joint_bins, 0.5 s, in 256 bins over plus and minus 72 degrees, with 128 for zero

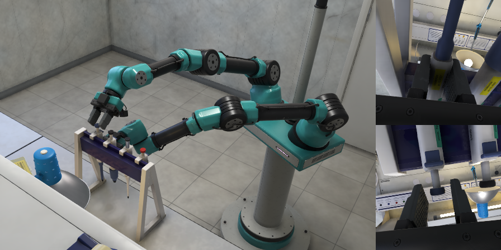R joints -16 67 26 1 39 -25, 959 -33 341, 72 44 -54, -52 85 0, 34. L joints -17 82 46 -134 58 126, 961 -32 201, 92 38 0, -38 92 0, 24. Camera 1315 1055 1118, -46 -68 -57, -84 53 4

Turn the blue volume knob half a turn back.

128 129 128 129 127 127 1 128 128 128 128 128 128 0
